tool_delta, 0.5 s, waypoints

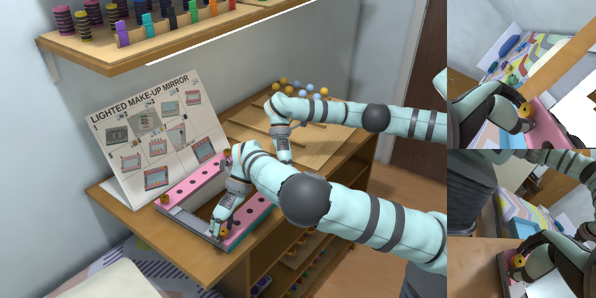R 150 705 894, 0 100 -1, -3 -1 -100, 32, tips 13 17 105, 18 62 105, 3 62 105. L -32 705 674, 0 100 0, 59 0 80, 32, tips 13 -17 104, 17 -61 105, 4 -62 105. Base. Camera 754, -3 56 83, 100 5 0

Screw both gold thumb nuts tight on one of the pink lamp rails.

R500500500501500500491t500506500i500496500m500495500 L500500500500500500492t500495500i500504500m500505500 B500500500
